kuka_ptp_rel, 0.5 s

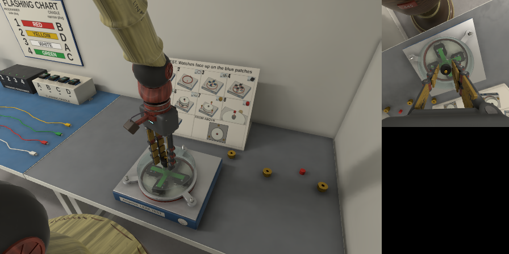R joints -14 -3 42 114 0 27 22, 409 95 909, 0 0 -100, 14 99 0, 36. Torso joints 234. Base. Camera 66 -241 1393, 65 45 -61, 56 -83 -3

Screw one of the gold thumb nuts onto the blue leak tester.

PTP_REL {A1 0.04, A2 -1.53, A3 -1.44, A4 0.51, A5 -0.11, A6 2.54, A7 -0.45}
GRIP(44.3)
